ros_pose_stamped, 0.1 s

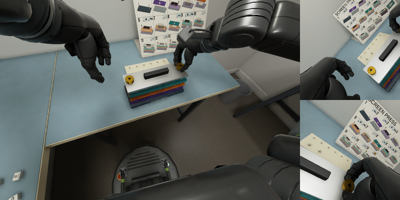R 460 -209 122, 1 0 -100, 100 7 1, 22, tips 14 27 124, 25 63 125, 6 66 126, -10 43 56, -22 41 51. L 381 53 219, 0 0 -100, -99 15 0, 42, tips 15 -18 124, 23 -75 125, 6 -75 126, -10 -40 66, -22 -39 59. Base. Camera 179 -16 399, 47 -13 -87, -20 -98 5
right_pose: {position: {x: 0.4599, y: -0.2093, z: 0.1223}, orientation: {x: 0.683, y: 0.730, z: 0.004, w: 0.001}}
right_gripper: {position: 0.0223}
right_thumb: {thumb_x: 0.0136, thumb_y: 0.0269, thumb_z: 0.1241}
right_index: {index_x: 0.0248, index_y: 0.0628, index_z: 0.1248}
right_middle: {middle_x: 0.0058, middle_y: 0.0658, middle_z: 0.1257}
right_ring: {ring_x: -0.0098, ring_y: 0.0433, ring_z: 0.0556}
right_little: {little_x: -0.0217, little_y: 0.0414, little_z: 0.0509}
left_pose: {position: {x: 0.3809, y: 0.0533, z: 0.2193}, orientation: {x: -0.652, y: 0.759, z: 0.001, w: 0.001}}
left_gripper: {position: 0.0419}
left_thumb: {thumb_x: 0.0155, thumb_y: -0.0181, thumb_z: 0.1244}
left_index: {index_x: 0.0235, index_y: -0.0750, index_z: 0.1253}
left_middle: {middle_x: 0.0062, middle_y: -0.0750, middle_z: 0.1256}
left_ring: {ring_x: -0.0102, ring_y: -0.0400, ring_z: 0.0661}
left_little: {little_x: -0.0216, little_y: -0.0388, little_z: 0.0594}
base: {forward: 0.0000, left: 0.0000, turn_left: 0.000}

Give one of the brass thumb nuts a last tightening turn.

right_pose: {position: {x: 0.4596, y: -0.2098, z: 0.1233}, orientation: {x: 0.685, y: 0.728, z: 0.003, w: 0.001}}
right_gripper: {position: 0.0075}
right_thumb: {thumb_x: 0.0227, thumb_y: 0.0462, thumb_z: 0.1181}
right_index: {index_x: 0.0218, index_y: 0.0527, index_z: 0.1218}
right_middle: {middle_x: 0.0055, middle_y: 0.0532, middle_z: 0.1206}
right_ring: {ring_x: -0.0099, ring_y: 0.0427, ring_z: 0.0557}
right_little: {little_x: -0.0213, little_y: 0.0414, little_z: 0.0510}
left_pose: {position: {x: 0.3807, y: 0.0520, z: 0.2193}, orientation: {x: -0.652, y: 0.759, z: 0.001, w: 0.001}}
left_thumb: {thumb_x: 0.0153, thumb_y: -0.0177, thumb_z: 0.1244}
left_index: {index_x: 0.0240, index_y: -0.0754, index_z: 0.1253}
left_middle: {middle_x: 0.0061, middle_y: -0.0751, middle_z: 0.1256}
left_ring: {ring_x: -0.0103, ring_y: -0.0400, ring_z: 0.0654}
left_little: {little_x: -0.0213, little_y: -0.0387, little_z: 0.0595}
base: {forward: -0.0001, left: 0.0000, turn_left: 0.000}
